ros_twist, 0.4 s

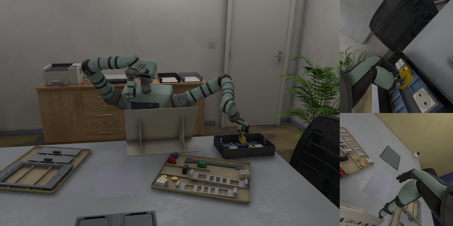R 487 4 347, 0 0 -100, 100 0 0, 81, tips 13 -10 103, 18 89 104, 3 90 105. L 376 607 113, -1 0 -100, 28 -96 0, 4, tips 13 -29 104, 13 -52 105, 5 -38 53. Base. Camera 1909 396 742, -94 -13 -31, -13 99 0

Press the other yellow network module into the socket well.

right_twist: {linear: {x: 0.000, y: 0.000, z: 0.000}, angular: {x: 0.00, y: 0.00, z: 0.00}}
right_gripper: {position: 0.081}
right_thumb: {thumb_x: 0.000, thumb_y: 0.000, thumb_z: 0.000}
right_index: {index_x: 0.000, index_y: 0.000, index_z: 0.000}
right_middle: {middle_x: 0.000, middle_y: 0.000, middle_z: 0.000}
left_twist: {linear: {x: -0.003, y: -0.001, z: -0.106}, angular: {x: 0.00, y: 0.00, z: 0.00}}
left_gripper: {position: 0.000}
left_thumb: {thumb_x: 0.000, thumb_y: 0.000, thumb_z: 0.000}
left_index: {index_x: 0.000, index_y: 0.000, index_z: 0.000}
left_middle: {middle_x: 0.000, middle_y: 0.000, middle_z: 0.000}
cmd_vel: {linear: {x: 0.000, y: 0.000}, angular: {z: 0.000}}
